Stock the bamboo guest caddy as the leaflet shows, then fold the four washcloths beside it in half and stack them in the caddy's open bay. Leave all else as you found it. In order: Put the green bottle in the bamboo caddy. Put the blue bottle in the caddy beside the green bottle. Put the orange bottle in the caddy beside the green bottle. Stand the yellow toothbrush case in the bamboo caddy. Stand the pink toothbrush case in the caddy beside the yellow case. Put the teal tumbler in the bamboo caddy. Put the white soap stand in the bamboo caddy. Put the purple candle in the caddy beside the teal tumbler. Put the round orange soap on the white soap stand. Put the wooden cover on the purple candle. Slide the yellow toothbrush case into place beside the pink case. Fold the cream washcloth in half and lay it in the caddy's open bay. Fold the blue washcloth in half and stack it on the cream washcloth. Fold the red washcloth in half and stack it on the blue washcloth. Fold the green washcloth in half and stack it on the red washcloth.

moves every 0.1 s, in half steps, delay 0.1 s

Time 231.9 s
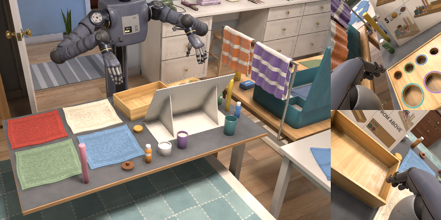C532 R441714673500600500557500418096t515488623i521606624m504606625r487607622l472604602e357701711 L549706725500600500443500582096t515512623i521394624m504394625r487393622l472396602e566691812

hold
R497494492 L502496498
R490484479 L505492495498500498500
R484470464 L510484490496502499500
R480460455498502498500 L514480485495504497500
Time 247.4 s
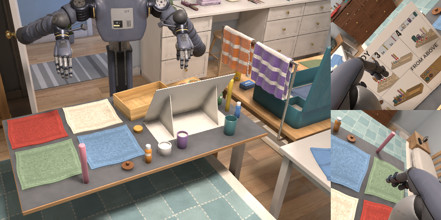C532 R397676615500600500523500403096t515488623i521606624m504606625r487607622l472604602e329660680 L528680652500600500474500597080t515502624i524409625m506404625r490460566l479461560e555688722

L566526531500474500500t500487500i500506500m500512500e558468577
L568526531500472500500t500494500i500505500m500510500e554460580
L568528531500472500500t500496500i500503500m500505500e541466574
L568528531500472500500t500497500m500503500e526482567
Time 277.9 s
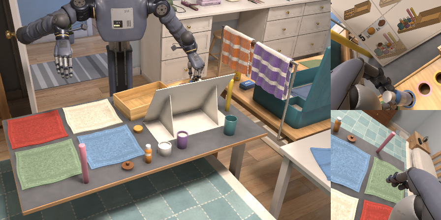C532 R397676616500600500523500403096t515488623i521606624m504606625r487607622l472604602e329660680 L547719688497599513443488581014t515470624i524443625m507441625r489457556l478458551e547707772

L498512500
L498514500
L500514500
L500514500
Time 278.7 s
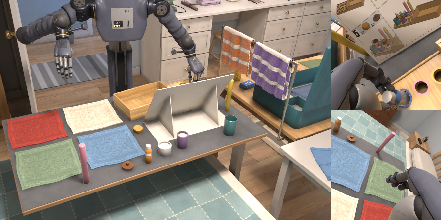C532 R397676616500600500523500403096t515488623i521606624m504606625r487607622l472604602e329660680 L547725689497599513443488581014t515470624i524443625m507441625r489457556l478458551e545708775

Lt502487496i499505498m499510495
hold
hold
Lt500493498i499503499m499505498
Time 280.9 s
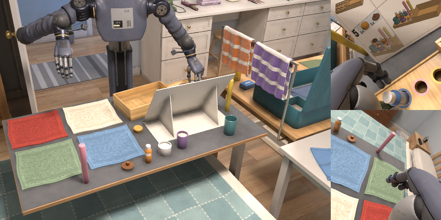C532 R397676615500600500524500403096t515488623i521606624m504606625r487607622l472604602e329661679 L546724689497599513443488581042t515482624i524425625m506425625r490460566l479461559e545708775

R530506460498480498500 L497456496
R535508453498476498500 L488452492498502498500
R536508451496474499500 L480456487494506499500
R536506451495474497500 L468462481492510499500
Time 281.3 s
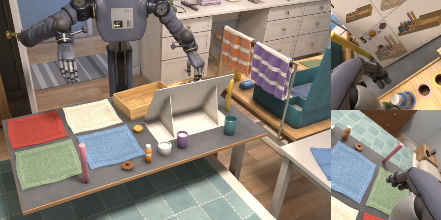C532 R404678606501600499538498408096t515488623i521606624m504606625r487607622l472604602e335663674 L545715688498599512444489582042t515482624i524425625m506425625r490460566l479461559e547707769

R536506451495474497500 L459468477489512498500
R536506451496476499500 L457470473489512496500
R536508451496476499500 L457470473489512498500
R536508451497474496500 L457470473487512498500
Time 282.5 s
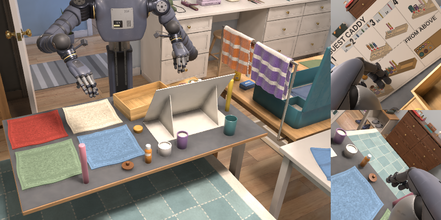C532 R423682580507600495576492435096t515488623i521606624m504606625r487607622l472604602e361663659 L524699674503600492462508592042t515482624i524425625m506425625r490460566l479461559e545708749

hold
R500500500 L500500500
Rr500499500
Ri501500500m501500500r500480501l501492504
Ri502500500m502500500r501448487l503463506
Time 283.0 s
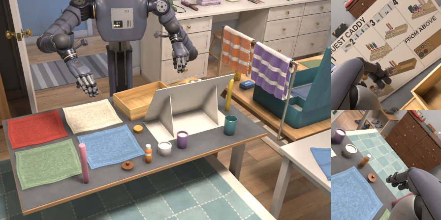C532 R423681580507600494576491436096t515488623i521606624m504606625r487607622l472604602e361663659 L524699674503600492462508592042t515482624i524425625m506425625r490460566l479461559e545708749

Rr502437457l507439486
Ri502500500r502457447l506445457
Rr502485460l504473453
Rr501498486l501496471
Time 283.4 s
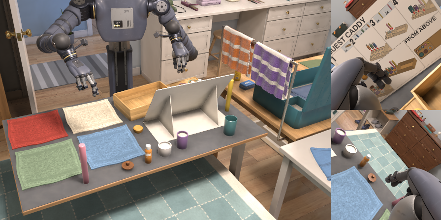C532 R423681580507600494576491435096t515488623i523605624m506606625r489541584l478543590e360663659 L524699674503600492462508592042t515482624i524425625m506425625r490460566l479461559e545708749

Rr500500498l500501491
Rr500500497l501500497
R498500500r500500498
R496500501r500500498l500500499 L500500502 B500500502
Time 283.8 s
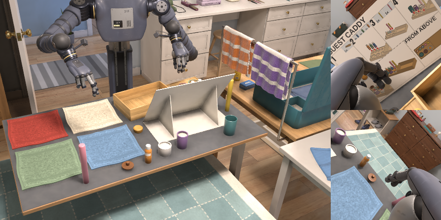C532 R423681580507600494576491435096t515488623i524605624m506606625r490540568l479539560e360663659 L524699674503600492462508592042t515482624i524425625m506425625r490460566l479461559e545708749

R496500501r500500499 L502500502 B500500503
R496500501 L505500503500498500500 B500500505
R494500501500502500500 L505500503 B500500506
R490500502 L503500504 B500500507
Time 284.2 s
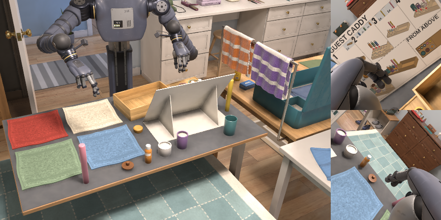C532 R424681580507600494576491436096t515488623i524605624m506606625r490540567l479539560e361663659 L526699675503600492460508591042t515482624i524425625m506425625r490460566l479461559e546708750

R486498500500502500500 L503500504 B500500508
R484500501500502500500 L503500504500498500500 B500500509
R482500503500504500500 L503500504 B500500510
R478500502 L503500504 B500500511
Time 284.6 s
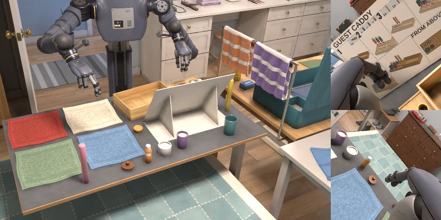C532 R425681580507600494577491437096t515488623i524605624m506606625r490540567l479539560e361663658 L528699678503600492457508590042t515482624i524425625m506425625r490460566l479461559e546708753

R474500502500504500500 L503500504 B500500512
R472500503500504500500 L503500504 B500500513
R470500503500504500500 L503498504500498500500 B500500514
R468500504500506500500 L503498504 B500500515
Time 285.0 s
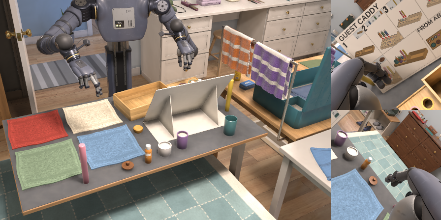C532 R426681580507600494577491437096t515488623i524605624m506606625r490540567l479539560e361664657 L532699682504600493454508588042t515482624i524425625m506425625r490460566l479461559e547708758

R466500502500506500500 L504500501 B500500516
R464498502500506500500 B500500517
R462498505500506500500 L502500502 B500500518
R458500503502506500500 L503500504500498500500 B500500518
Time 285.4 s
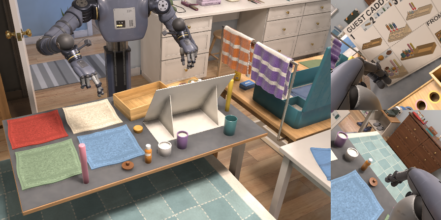C532 R428681579507600494577491437096t515488623i524605624m506606625r490540567l479539560e361664655 L537699687504600493449508585042t515482624i524425625m506425625r490460566l479461559e547708764

R454500504502506500500e466494514 L503500504 B500500519
R454500504500506500500e462492515 L502500502 B500500520
R452500504500508500500 L502500502 B500500521
R450500505500508500500 L502500502 B500500521
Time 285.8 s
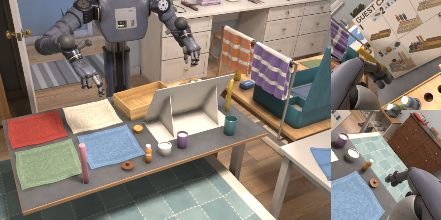C532 R429681579507600495578491438096t515488623i524605624m506606625r490540567l479539560e360663654 L542699694505600493443508582042t515482624i524425625m506425625r490460566l479461559e547708771

R448500503500508502500 L502500502 B500500522
R448500503500508502500 L502500502 B500500523
R446500503500508500500 L502500502500498500500 B500500523
R444500506500508500500 B500500523
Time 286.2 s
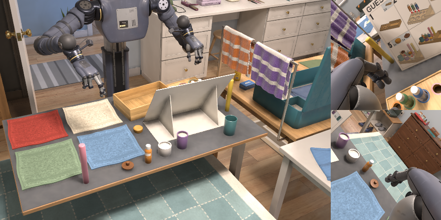C532 R430682579507600495579491439096t515488623i524605624m506606625r490540567l479539560e359663652 L547699701505600493437508577042t515482624i524425625m506425625r490460566l479461559e546708778

R442500504500510500500 B500500524
R440500504500510500500 L500500502 B500500524
R440500504502510500500 B500500524
R440500504502508500500 B500500524
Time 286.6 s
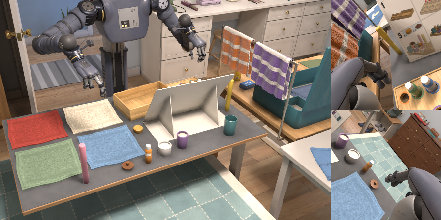C532 R431681579507600494578491439096t515488623i524605624m506606625r490540567l479539560e358661652 L551699710506600494431508572042t515482624i524425625m506425625r490460566l479461559e545708786

R440498504500508500500 B500500525
R440500504500510500500 B500500525
R440500504500510500500 B500500525
R438500505500510500500 B500500524
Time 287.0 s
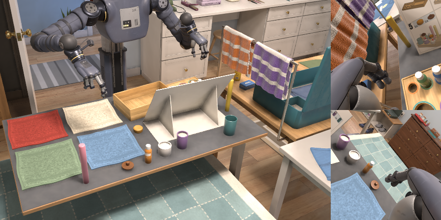C532 R432681579507600495579491439096t515488623i524605624m506606625r490540567l479539560e356658651 L555699719506600494426508567042t515482624i524425625m506425625r490460566l479461559e543708794

R438500505500510500500 B500500524
R438500505500510500500 B500500524
R438500505500508500500 B500500524
R440500504500508500500 B500500524
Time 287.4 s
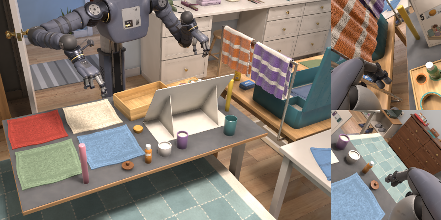C532 R431682579507600494579491439096t515488623i524605624m506606625r490540567l479539560e354651652 L558699727506600495421508561042t515482624i524425625m506425625r490460566l479461559e540708802

R442498504500510500500 B500500524
R442498504502510502500 B500500523
R442500504502508502500 L500500498 B500500522
R440500502500508500500 B500500522
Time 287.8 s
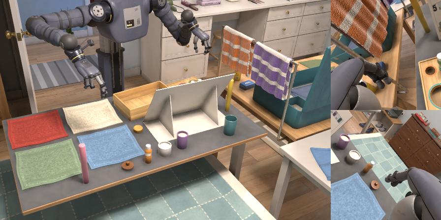C532 R432681579507600495579492439096t515488623i524605624m506606625r490540567l479539560e354638653 L561699736507600495417508555042t515482624i524425625m506425625r490460566l479461559e537708809

R441500502500510500500 B500500522
R444500504500510500500 L498498500 B500500521
R446500505500508500500 L498498498500502500500 B500500520
R446498503500508500500 B500500519
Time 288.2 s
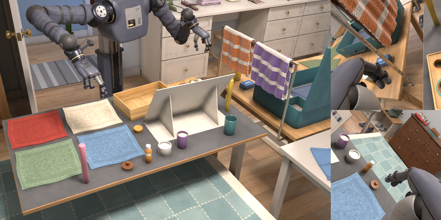C532 R431681579507600495579491439096t515488623i524605624m506606625r490540567l479539560e356626654 L562699744507600496414508550042t515482624i524425625m506425625r490460566l479461559e534708815

R448498503500508500500 L500500498 B500500519
R450500505500508500500 L500500498 B500500518
R454500504500508500500 L500500498 B500500517
R456500504500506500500 L499500496 B500500516
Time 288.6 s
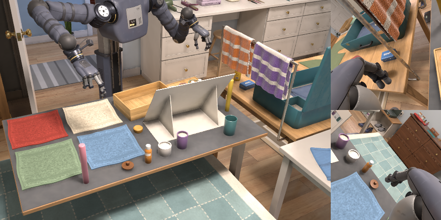C532 R430681579507600494578491438096t515488623i524605624m506606625r490540567l479539560e358620656 L563699750507600496411508545042t515482624i524425625m506425625r490460566l479461559e531708821

R458500501500506500500 L497500496 B500500515
R458500501500506500500 L498500498500502500500 B500500514
R460500503500506500500 L498498498 B500500513
R464500504500506502500 L500498498 B500500513
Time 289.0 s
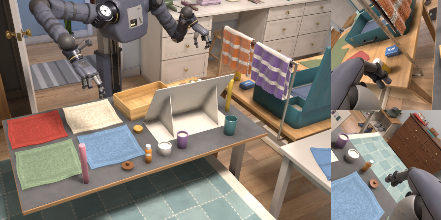C532 R429681579507600494578491438096t515488623i524605624m506606625r490540567l479539560e360618657 L563699755507600496410508542042t515482624i524425625m506425625r490460566l479461559e528708824

R468500504500506502500e493486516 L499500496 B500500512
R470500501e493488516 B500500510
R470500501502504500500 L499500496500502500500 B500500508
R472500501502504500500 L499500494 B500500508
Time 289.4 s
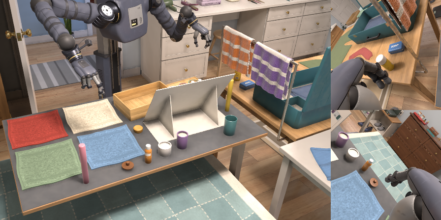C532 R428681580507600494578491438096t515488623i524605624m506606625r490540567l479539560e361615658 L563699759507600497408508539042t515482624i524425625m506425625r490460566l479461559e527708827

R476500502500504500500 B500500507
R482500501 L500500498 B500500506
R484498503500504500500 L501500496 B500500504
R486500502 L501500494500502500500 B500500503
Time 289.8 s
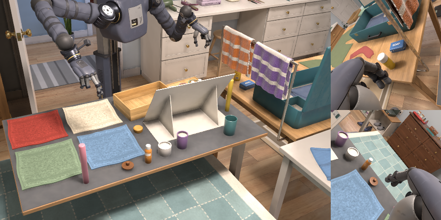C532 R427681580507600495578491437096t515488623i524605624m506606625r490540567l479539560e362615659 L563699761508600497408508538042t515482624i524425625m506425625r490460566l479461559e526708828

R488500500 B500500502
R490500500 L499498496
R492500501500502500500 L499500496
R492500501 L499500496
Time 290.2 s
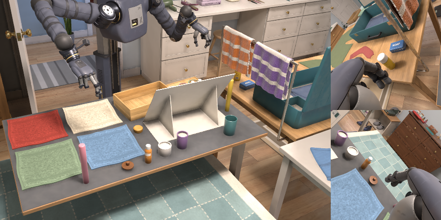C532 R426681580507600495577491437096t515488623i524605624m506606625r490540567l479539560e362615660 L563699760508600497408508538042t515482624i524425625m506425625r490460566l479461559e526708828

hold
hold
hold
R513506494500502500500t500507501i500490501m500492500
R530512485500506500500t500512501i500485501m500488500
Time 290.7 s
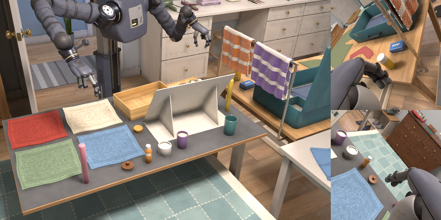C532 R425681580507600495577491436096t515488623i524605624m506606625r490540567l479539560e361614661 L563699760507600497408508538042t515482624i524425625m506425625r490460566l479461559e526708827

R546518474502510502500t500512501i500486500m500488500
R557522468502512502500t500513500i500489500m500488500
R565526464500512502500t500513500i500488500m500488500
R568528462500514502500t500513500i500489500m500488500
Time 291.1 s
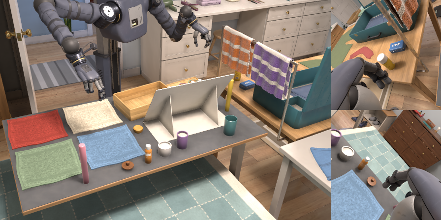C532 R434685575506600496572493431074t515501624i524589625m506593625r490540567l479539560e368614653 L563699760508600497408508538042t515482624i524425625m506425625r490460566l479461559e526708827

R570528461500514502500t500511500i500495500m500489500
R570528461500514502500t500504500i500497500m500495500e550532451
R567526464500514500500t500503500i500498500m500496500
R565526466500512500500i500497500r500500499e529600458
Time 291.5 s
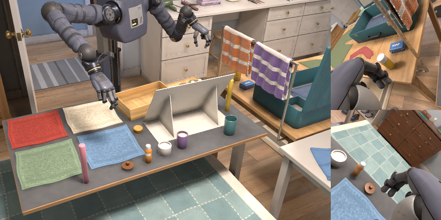C532 R449691566503600496565495424049t515515624i524579625m506579625r490540567l479539560e379619641 L563699760508600497408508538042t515482624i524425625m506425625r490460566l479461559e526708827

R555522466500512500500t500499500i500499500m500499500e521662468
R545522468500514502500t500501500e539674477
R545522468500512502500e566644482
R568522468498510502500e590612482
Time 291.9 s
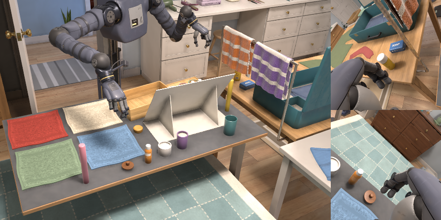C532 R460697559502600498557497418047t515515624i524577625m506578625r490540566l479539560e386649634 L563699760508600497408508538042t515482624i524425625m506425625r490460566l479461559e526708827

R574534469500512502500
R574536469500512502500
R572538469500512502500 L500500502
R562536471500510502500
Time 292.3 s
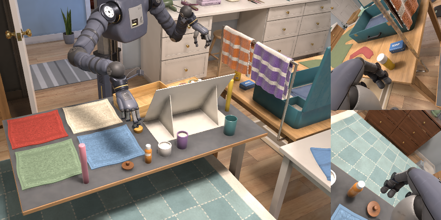C532 R475704552501600499549499413046t515516624i524577625m506578625r490540566l479539560e407668631 L563699760507600497408508538042t515482624i524425625m506425625r490460566l479461559e526708827

R552530475500508502500
R539520479498508502500 L500500500
R528514485
R515506491498502500500
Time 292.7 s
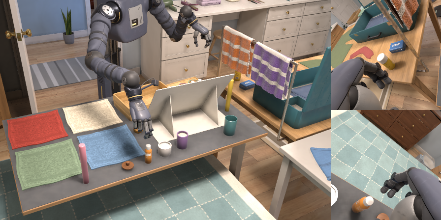C532 R487712547500600501543501410046t515516624i524577625m506578625r490540566l479539560e425671630 L563699760508600497408508538042t515482624i524425625m506425625r490460566l479461559e526708827

R504500497
hold
hold
hold
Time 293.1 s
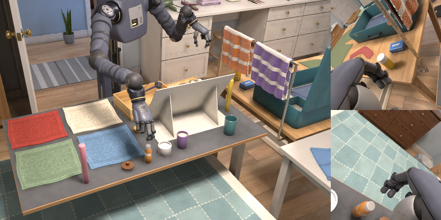C532 R489713546500600500542500409046t515516624i524577625m506578625r490540566l479539560e428670630 L563699760507600497408508538042t515482624i524425625m506425625r490460566l479461559e526708827

R502506500
R502514498
R503524495
R505530495
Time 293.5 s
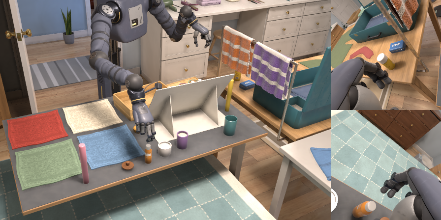C532 R489715545500600500542500409046t515516624i524577625m506578625r490540566l479539560e429671630 L563699760507600497408508538042t515482624i524425625m506425625r490460566l479461559e526708827

R508534497
R506534497 L500500500
R502534498
R500534500
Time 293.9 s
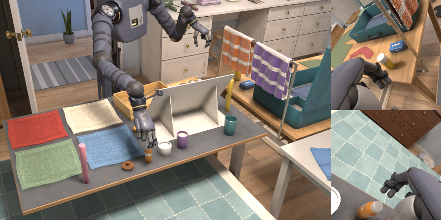C532 R490722544500600500542500409046t515516624i524577625m506578625r490540566l479539560e432672631 L563699760507600497408508538042t515482624i524425625m506425625r490460566l479461559e526708827

R500526500
R500514500
R500506500
hold
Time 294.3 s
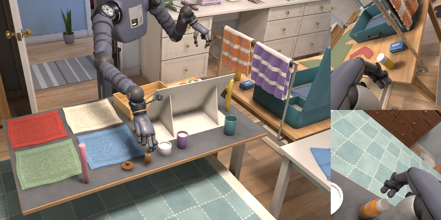C532 R490727544500600500542500409046t515516624i524577625m506578625r490540566l479539560e434674632 L563699760507600497408508538042t515482624i524425625m506425625r490460566l479461559e526708827

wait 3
Rt500504500i500496500m500496500
Rt500505500i500495500m500495500
Ri500495500m500495500
Rt500504500i500495500m501495500
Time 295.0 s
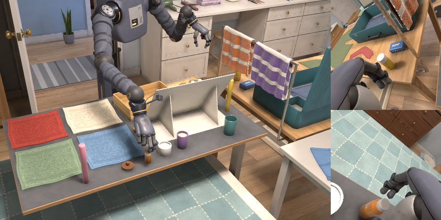C532 R490727544500600500542500409040t515519624i524574625m506575625r490540566l479539560e434674632 L563699760507600497408508538042t515482624i524425625m506425625r490460566l479461559e526708827

Rt500504500i500495500m501495500
Rt500504500i500495500m500495500
Rt500504500i500495500m500495500
Rt500504500i500495500m500495500
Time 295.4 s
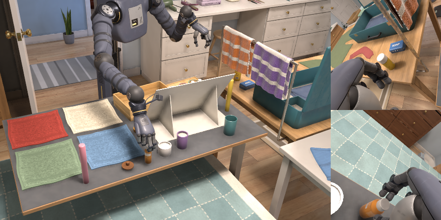C532 R490727544500600500542500409030t515524624i524568625m507569625r490540566l479539560e434674632 L563699760507600497408508538042t515482624i524425625m506425625r490460566l479461559e526708827

Rt500504500i500495500m500495500
Rt500505500i500495500m500495500
Rt500505500i500495500m500495500
Rt500505500i500495500m500495500
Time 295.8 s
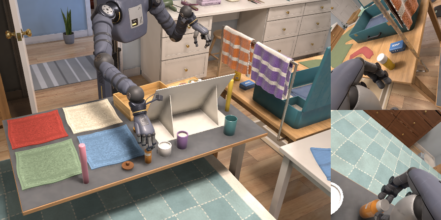C532 R490727544500600500542500409019t515528625i524562626m506563626r490540566l479539560e434674632 L563699760507600497408508538042t515482624i524425625m506425625r490460566l479461559e526708827

Rt499500500i500494500m500499500
Rt500508498i499497499m500497498
Rt501516495i498494497m499494496r500500497l500500498
Rt502520494i498494497m499492497l501500497
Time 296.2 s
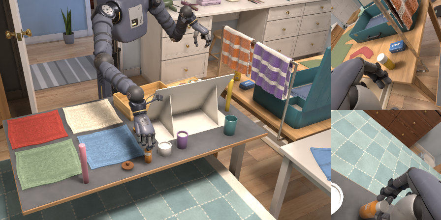C532 R490727544500600500542500409015t515529625i524558626m506560626r490540566l479539560e434674632 L563699760507600497408508538042t515482624i524425625m506425625r490460566l479461559e526708827

Rt502518494i499492497m499492497r500500497
Ri499490497m500491497r500500497l501501497
Rt502517494r500500497
Rt502517494m500490496r500500497l500500498
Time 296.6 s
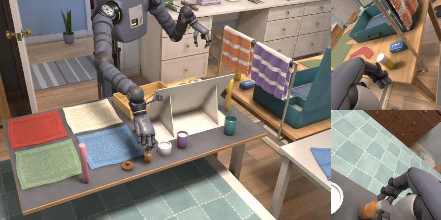C532 R490727544500600500542500409012t515532624i524559626m506560625r490540562l479539556e434674632 L563699760507600497408508538042t515482624i524425625m506425625r490460566l479461559e526708827

Rt502518494i497490496r500500497l500500498
Rt502519494l500500498
Rr500501498l500501498
Rt502520493r500501498l500501498
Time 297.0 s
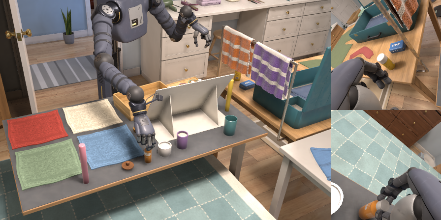C532 R490727544500600500542500409012t515532624i524559625m506559625r490539559l479540553e434674632 L563699760507600497408508538042t515482624i524425625m506425625r490460566l479461559e526708827

hold
hold
R498490502r499501499l500501499
R498478502
R496464501
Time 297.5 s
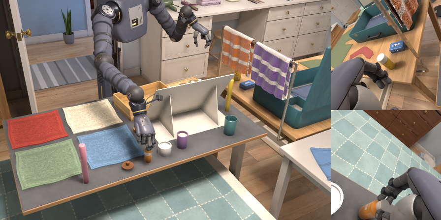C532 R490727544500600500542500409012t515532624i524559625m506560625r490541557l478541551e434674632 L563699760507600497408508538042t515482624i524425625m506425625r490460566l479461559e526708827

R496454501r500502499
R492452501
R489452504500498500500
R479454508500490500500
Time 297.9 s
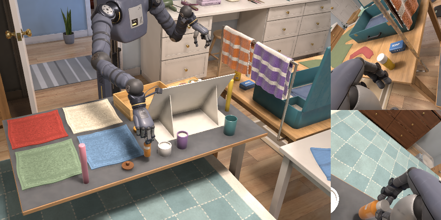C532 R489718545500600500542500409012t515532624i524559625m506560625r490542556l478542551e430672630 L563699760507600497408508538042t515482624i524425625m506425625r490460566l479461559e526708827

R470458513500480500500
R458462515500472500500
R452466518502468500500
R453468520502468500500
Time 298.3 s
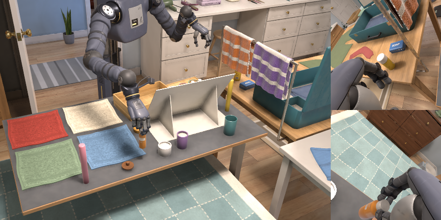C532 R483708547499600499554500416012t515532624i523559625m506560625r490543556l478542551e420670630 L563699760507600497408508538042t515482624i524425625m506425625r490460566l479461559e526708827

R453470522502468500500
R457476524502468498500e444480504
R464480525500468498500
R470484526500468498500
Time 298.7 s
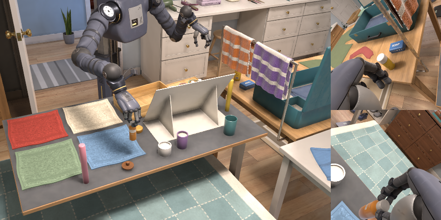C532 R473702552500600500573500431012t515532624i523559625m506560625r490543556l478542551e407667630 L563699760507600497408508538042t515482624i524425625m506425625r490460566l479461559e526708827

R474488527500468498500
R475490529499470496500
R475490531499470496500 L500500500
R475490531500468498500
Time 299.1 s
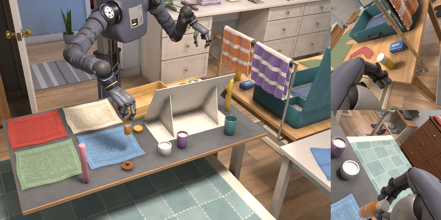C532 R467699558502600499587498451012t515532624i523559625m506560625r490543556l478542551e398664632 L563699760507600497408508538042t515482624i524425625m506425625r490460566l479461559e526708827

R477490530500468498500
R478492526502472498500
R482492523502476498500
R487494519500482498500
